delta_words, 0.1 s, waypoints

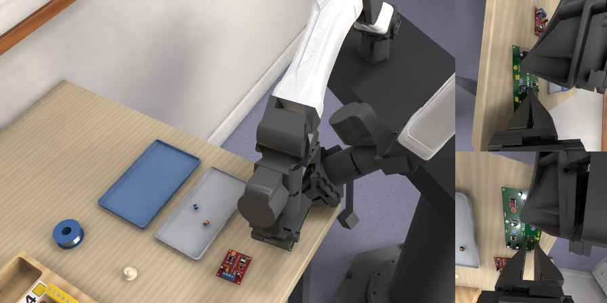R 33 750 462, -7 98 -16, 91 -1 -42, 15. L 40 758 509, -80 59 5, -58 -80 18, 0. Camera 771, -7 76 65, 100 10 0

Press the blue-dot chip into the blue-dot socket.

R up 6 near 2 ccw 4 tipright 1 L right 0 tipaway 1
